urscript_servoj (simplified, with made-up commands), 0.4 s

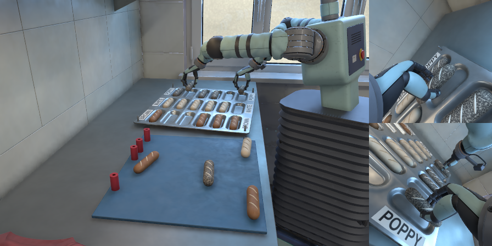R joints 94 46 -93 124 61 -78 111, 452 -22 819, 0 0 -100, 91 42 0, 24, tips 13 21 105, 17 58 106, 4 58 105. L joints 92 32 -82 66 77 -86 113, 681 104 820, -1 0 -100, -91 -42 1, 26, tips 12 -20 104, 18 -58 105, 3 -60 105. Torso joints 177. Base. Camera -320 1328 1270, 60 -70 -39, -76 -65 -1
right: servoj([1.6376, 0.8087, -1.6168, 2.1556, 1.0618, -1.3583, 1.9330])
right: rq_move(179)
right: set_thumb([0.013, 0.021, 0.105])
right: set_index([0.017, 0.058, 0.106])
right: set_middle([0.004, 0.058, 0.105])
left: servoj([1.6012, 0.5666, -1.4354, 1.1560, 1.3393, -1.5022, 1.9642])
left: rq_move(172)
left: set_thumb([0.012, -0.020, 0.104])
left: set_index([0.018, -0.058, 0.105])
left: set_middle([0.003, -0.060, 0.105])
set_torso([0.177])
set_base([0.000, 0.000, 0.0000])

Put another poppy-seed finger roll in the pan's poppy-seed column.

right: servoj([1.5924, 0.7738, -1.6297, 2.1409, 1.0093, -1.3707, 1.9618])
right: rq_move(226)
right: set_thumb([0.013, 0.024, 0.104])
right: set_index([0.017, 0.056, 0.105])
right: set_middle([0.004, 0.057, 0.105])
left: servoj([1.5770, 0.5096, -1.4435, 1.0776, 1.2941, -1.4641, 1.9656])
left: rq_move(218)
left: set_thumb([0.013, -0.023, 0.104])
left: set_index([0.018, -0.056, 0.105])
left: set_middle([0.003, -0.059, 0.105])
set_base([0.000, 0.000, -0.0003])
